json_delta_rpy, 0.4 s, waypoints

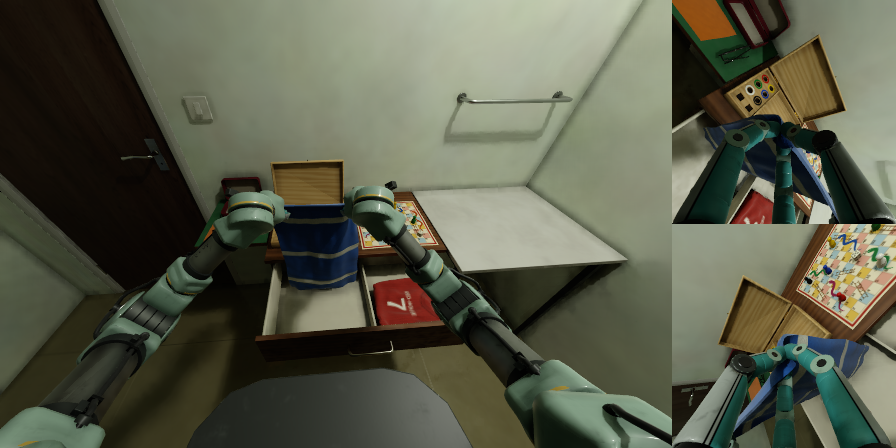R 663 -111 458, 85 0 -53, -53 0 -85, 0, tips 0 -3 147, 6 3 149, -11 8 148. L 662 126 457, 85 0 -53, 53 0 85, 2, tips 0 4 147, 8 -8 147, -10 -6 147. Base. Head -5 40. Camera 112 -7 848, 76 -7 -65, -9 -100 0

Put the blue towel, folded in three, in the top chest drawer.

{"right": {"position": {"x": -7.8, "y": -0.1, "z": -13.8}, "rotation": {"roll": 0.0, "pitch": 0.7, "yaw": 0.0}, "grip": 0.39, "thumb": {"thumb_x": 0.0, "thumb_y": 32.7, "thumb_z": -26.8}, "index": {"index_x": -42.6, "index_y": -24.5, "index_z": -47.8}, "middle": {"middle_x": 41.0, "middle_y": -25.6, "middle_z": -41.3}}, "left": {"position": {"x": -7.9, "y": 0.8, "z": -14.8}, "rotation": {"roll": 0.0, "pitch": 1.1, "yaw": 0.4}, "grip": 0.34, "thumb": {"thumb_x": 0.0, "thumb_y": -33.6, "thumb_z": -26.9}, "index": {"index_x": -37.9, "index_y": 25.7, "index_z": -40.5}, "middle": {"middle_x": 38.1, "middle_y": 23.1, "middle_z": -39.1}}, "base": {"forward": 0.0, "left": 0.1, "turn_left": 0.0}}
